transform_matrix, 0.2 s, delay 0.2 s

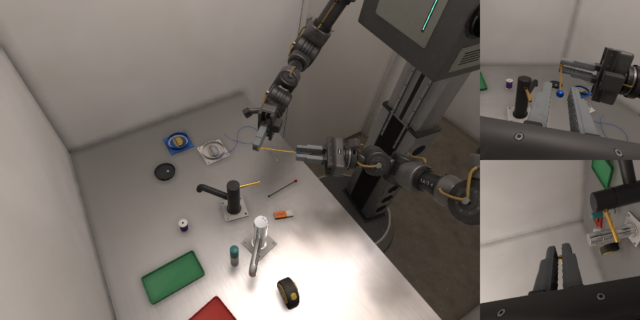R 588 66 222, 67 74 -7, -5 -5 -100, 8. L 481 141 222, 87 -49 -2, -49 -87 2, 23. Base. Camera 859 646 928, -22 -59 -77, -93 36 0
right matrix: 0.738 -0.053 0.673 0.588 -0.675 -0.048 0.736 0.066 -0.007 -0.997 -0.071 0.222; gripper: 0.008
left matrix: 0.021 -0.492 0.870 0.481 0.005 -0.870 -0.492 0.141 1.000 0.015 -0.016 0.222; gripper: 0.023
base: 0.000 0.000 0.000

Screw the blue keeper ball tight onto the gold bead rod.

right matrix: 0.738 -0.053 0.673 0.588 -0.675 -0.047 0.736 0.067 -0.007 -0.997 -0.071 0.222; gripper: 0.000
left matrix: 0.022 -0.492 0.871 0.478 0.004 -0.871 -0.492 0.142 1.000 0.014 -0.017 0.223; gripper: 0.030
